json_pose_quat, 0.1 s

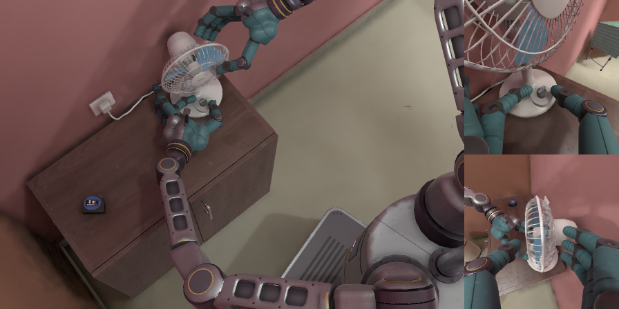R 871 -204 300, 47 68 -57, 85 -52 7, 101, tips 0 -66 232, 37 63 234, 0 63 234, -37 63 234. L 874 -107 64, 33 -85 -41, -93 -36 1, 44, tips 0 37 232, 37 -164 206, 0 -35 235, -37 -164 206. Camera 259 475 1840, 22 -26 -94, -80 -60 -2
{"right": {"position": [0.871, -0.204, 0.300], "rotation": [0.198, -0.765, -0.445, -0.420], "gripper": 0.101, "thumb": [0.000, -0.066, 0.232], "index": [0.037, 0.063, 0.234], "middle": [0.000, 0.063, 0.234], "ring": [-0.037, 0.063, 0.234]}, "left": {"position": [0.874, -0.107, 0.064], "rotation": [0.308, 0.695, -0.474, 0.446], "gripper": 0.044, "thumb": [0.000, 0.037, 0.232], "index": [0.037, -0.164, 0.206], "middle": [0.000, -0.035, 0.235], "ring": [-0.037, -0.164, 0.206]}}

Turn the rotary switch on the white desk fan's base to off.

{"right": {"gripper": 0.092, "thumb": [0.000, -0.061, 0.232], "index": [0.037, 0.059, 0.234], "middle": [0.000, 0.059, 0.234], "ring": [-0.037, 0.059, 0.234]}, "left": {"position": [0.874, -0.109, 0.061], "rotation": [0.305, 0.698, -0.475, 0.440], "gripper": 0.031, "thumb": [0.000, 0.031, 0.230], "index": [0.037, -0.159, 0.210], "middle": [0.000, -0.025, 0.232], "ring": [-0.037, -0.158, 0.211]}}
